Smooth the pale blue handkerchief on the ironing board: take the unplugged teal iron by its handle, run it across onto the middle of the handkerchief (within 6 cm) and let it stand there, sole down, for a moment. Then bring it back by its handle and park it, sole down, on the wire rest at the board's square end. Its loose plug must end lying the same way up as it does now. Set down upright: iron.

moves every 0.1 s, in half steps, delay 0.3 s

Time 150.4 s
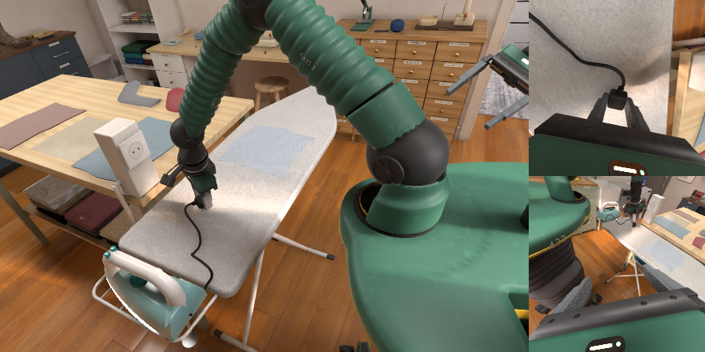C539 R609596423420558484457464583110e658505375 L439645414493596526439475575035e495522387

L470494479504494469500
L479494484505494471500
L486496488504494477500
L488498490504496487500
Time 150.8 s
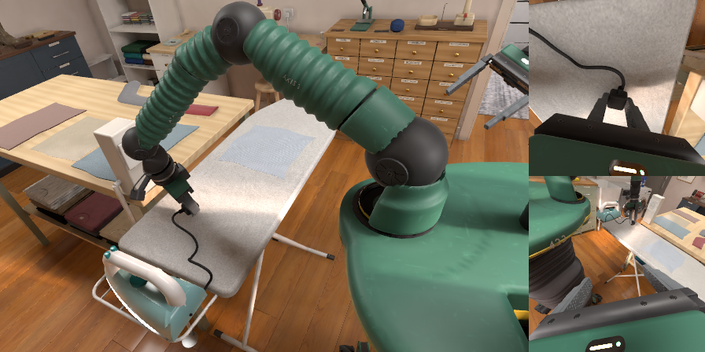C539 R609596423420558484457464583110e658505375 L431645409516595528430491571035e482536384

L486498490503498493500
L482500489
L479504488
L479508488
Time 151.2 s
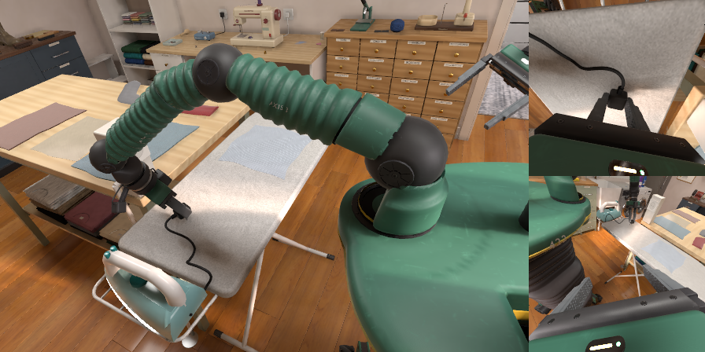C539 R609596423420558484457464583110e658505375 L427645407529591530428500569035e476545379

L486506488
L493502493
hold
hold
